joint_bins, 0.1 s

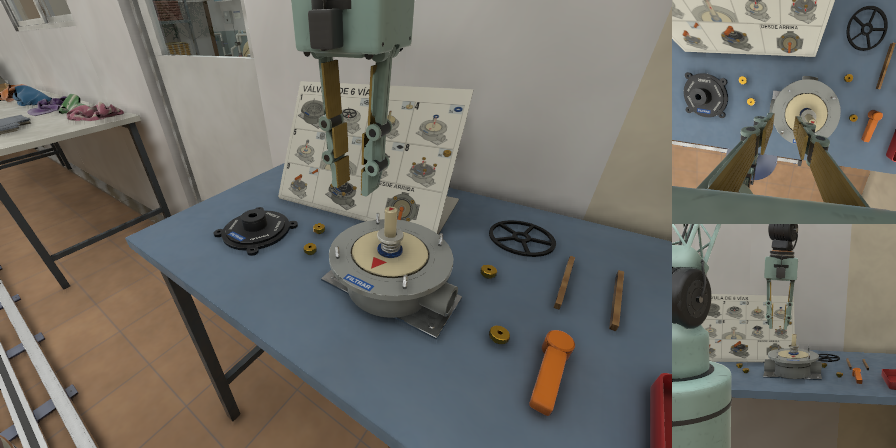R joints 21 29 118 2 33 -24, 637 -224 205, 0 2 -100, 2 -100 -2, 40. Torso joints 157. Base. Camera 276 -490 406, 64 55 -54, 62 -78 -6

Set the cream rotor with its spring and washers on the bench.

133 129 125 128 130 123 58 128 128 128 128
